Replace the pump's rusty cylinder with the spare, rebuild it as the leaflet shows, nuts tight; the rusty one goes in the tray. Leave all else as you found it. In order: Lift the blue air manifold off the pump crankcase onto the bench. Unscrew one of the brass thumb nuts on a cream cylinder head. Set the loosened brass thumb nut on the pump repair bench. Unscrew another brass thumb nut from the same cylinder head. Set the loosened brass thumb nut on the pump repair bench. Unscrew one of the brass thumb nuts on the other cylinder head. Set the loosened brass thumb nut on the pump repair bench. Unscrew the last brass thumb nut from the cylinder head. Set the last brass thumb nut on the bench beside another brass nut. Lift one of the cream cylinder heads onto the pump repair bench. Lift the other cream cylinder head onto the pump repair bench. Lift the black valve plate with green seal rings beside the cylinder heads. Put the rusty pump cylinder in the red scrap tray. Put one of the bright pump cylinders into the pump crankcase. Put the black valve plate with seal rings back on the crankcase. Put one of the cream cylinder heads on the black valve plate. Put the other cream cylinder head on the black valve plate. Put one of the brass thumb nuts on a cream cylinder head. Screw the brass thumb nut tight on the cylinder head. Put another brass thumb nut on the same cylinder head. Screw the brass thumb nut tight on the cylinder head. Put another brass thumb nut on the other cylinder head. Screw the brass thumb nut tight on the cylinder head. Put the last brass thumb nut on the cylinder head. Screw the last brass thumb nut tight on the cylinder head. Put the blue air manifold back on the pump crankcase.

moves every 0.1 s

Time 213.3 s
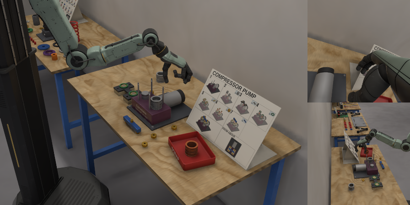C533 R523728653500600499600500505071t520511648i531601650m508601649r486548579e410690638

R490500553501492500500
R490500553501492500500
R490500553501492501500
R490500553501492501500
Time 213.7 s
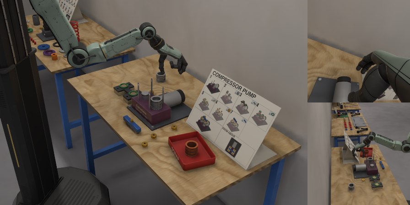C533 R519728676500600499599500517071t520511648i531601650m508601649r486548579e409690644

R490500552501492500500
R490500552501493500500
R491499552501493500500
R490499553500492500500
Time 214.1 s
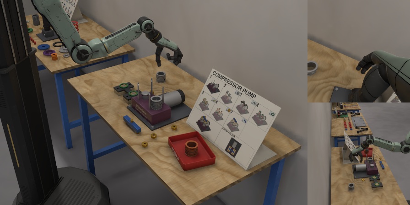C533 R515728700500600500596500528071t520511648i531601650m508601649r486548579e411688651

R490501553500492500500
R490503553501492500500
R491508551501492500500
R491516548501493500500
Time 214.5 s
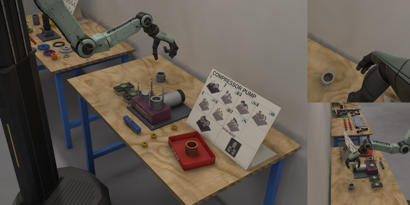C533 R511729723500600499592500540071t520511648i531601650m508601649r486548579e414685660

R492525543501493500500
R493536534501492500500
R495544524501492499500
R498549514501493499500
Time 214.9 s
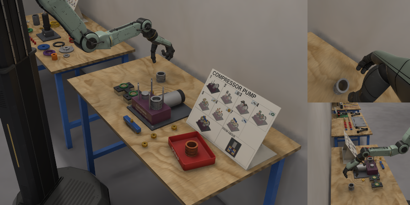C533 R508744739500600499587501550071t520511648i531601650m508601649r486548579e417682667

R499544506501495500500
R500531501501497500500
R500518498
R500508498501500499500
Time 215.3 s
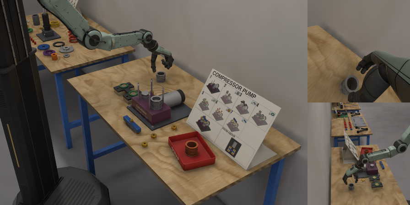C533 R507759741500600499584501555071t520511648i531601650m508601649r486548579e420680669

R500503498
hold
hold
hold
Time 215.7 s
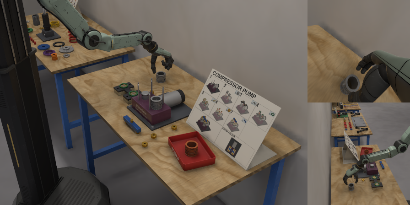C533 R507759740500600500584500555071t520511648i531601650m508601649r486548579e419680669

R500503500
R500508500
R500512500
R500515500t500503500i500498500m500499500
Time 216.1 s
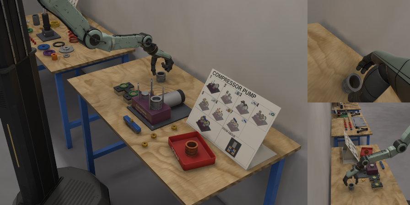C533 R507763740500600500584500555071t520511648i531601650m508601649r486548579e420679669

R500517500t500506500i500494500m500495500
R500517500t500509500i500491500m500492500
R500510500t500511500i500489500m500489500
Rt500510500i500490500m500489500
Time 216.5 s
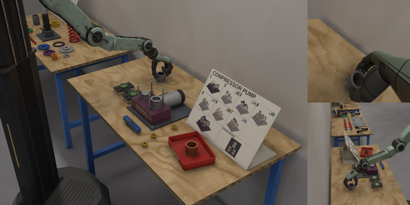C533 R508769741500600500584500555052t520521649i531591650m508591650r486548579e423677672

R499500500t500504500i499498500m500498500
Rt501512498i499495499m499497499r500501497
R499499499t502523495i498491498m499493497r500500496
R500492500t502523495i499489498m499491497
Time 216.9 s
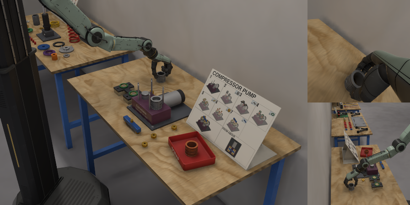C533 R507769740500600500584500555048t520524648i531591650m508591649r486549576e423677671

R501483500t501524495i499485498m500487497r500500497
R501470500500502500500r500500497
R500460500500503500500r500500497
R499453500500506500500r500501497
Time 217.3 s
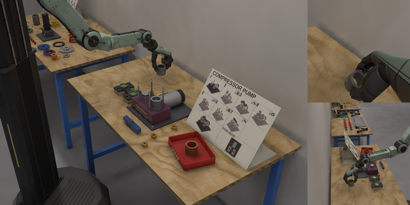C533 R508754741501600500586499552047t520523648i531590650m508590650r486548573e418680668

R499449500500509500500t502525495m500489497r500501497
R500447499500511501500
R499447495499511501500r500501497
R497450487499510500500
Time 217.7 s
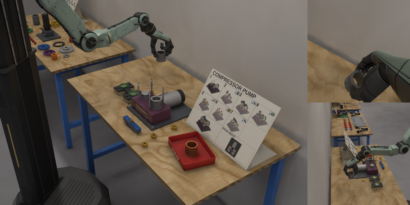C533 R507731739501600501593499537048t520523649i531590650m508590650r486550569e415682668

R494453479499510500500
R492461469499511501500r500502498
R490469460499511501500
R488480454500511501500
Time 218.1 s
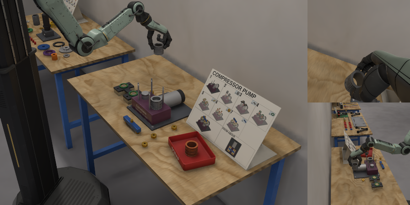C533 R503716724501600501598499522048t519523649i531590650m508590650r486552567e411686663

R487489451499511501500
R487496448499511501500
R486499448499511501500
R486500448499511501500
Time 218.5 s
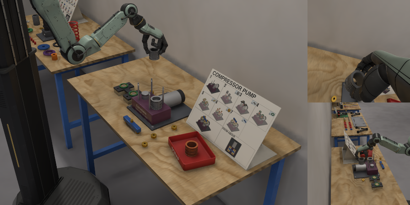C533 R496714702500600501600500505048t519523649i531590650m508590650r486552567e402691653

R487500449499511500500
R487501449499511500500
R487500448499510501500
R486500448499511501500
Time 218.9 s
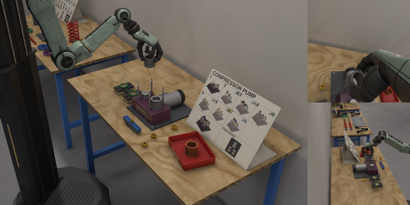C533 R490714680500600501599500489048t519523649i531590650m508590650r486552567e392694643

R487501449499511500500
R489508456499510500500
R491517467499509501500
R495529481499506501500
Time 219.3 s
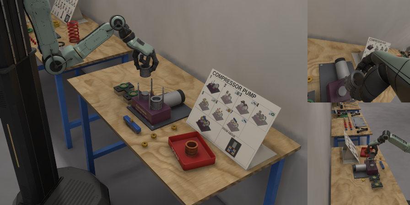C533 R486719663500600501597500475048t519523649i531590650m508590650r486552567e383696637

R499539493
R500543499
R500540501499500499500
R500531500
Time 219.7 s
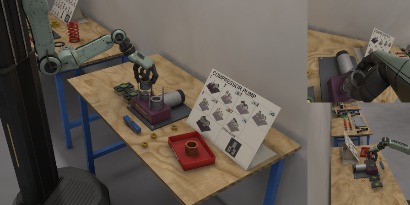C533 R486737662500600500597500474048t519523649i531590650m508590650r486552567e377696635

R500521500
R500512500
hold
hold
